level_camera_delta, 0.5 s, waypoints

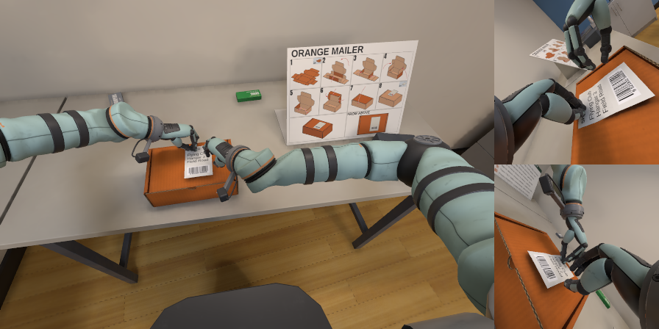R -86 469 372, -29 89 34, -56 -45 70, 16, tips 13 25 104, 18 53 105, 4 53 105. L -153 497 430, 21 97 11, -85 24 -46, 0, tips 12 -38 103, 18 -43 106, 4 -40 104. Base. Head -8 49. Camera 586, 1 80 60, 100 -1 0

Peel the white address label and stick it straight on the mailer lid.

R527505521505462504493t500503500i500498499m500498500 L500502500500500500501t501497499i499506498m500501500 B500500500
